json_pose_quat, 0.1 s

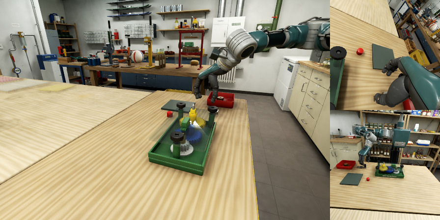R 480 -323 85, 0 1 -100, 87 -49 0, 54, tips 15 13 125, 23 82 126, 6 82 125, -10 40 66, -21 39 60. Base. Camera 383 331 290, 35 -86 -37, -93 -38 -1
{"arm": {"position": [0.480, -0.323, 0.085], "rotation": [0.004, -0.863, -0.505, -0.003], "gripper": 0.054, "thumb": [0.015, 0.013, 0.125], "index": [0.023, 0.082, 0.126], "middle": [0.006, 0.082, 0.125], "ring": [-0.010, 0.040, 0.066], "little": [-0.021, 0.039, 0.060]}, "base": [0.000, 0.000, 0.000]}

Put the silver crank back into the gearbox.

{"arm": {"position": [0.459, -0.359, 0.073], "rotation": [0.005, -0.776, -0.630, -0.003], "gripper": 0.048, "thumb": [0.015, 0.015, 0.125], "index": [0.023, 0.078, 0.126], "middle": [0.006, 0.078, 0.125]}}
